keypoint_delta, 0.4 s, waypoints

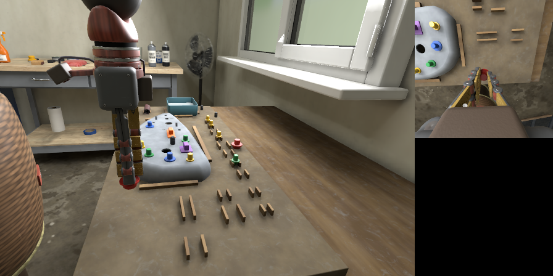R -129 217 353, 1 100 0, 22 0 -98, 16. Base. Camera 326, 2 39 92, 100 -5 0

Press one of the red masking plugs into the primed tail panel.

R524488641502501485495501516 B500500500
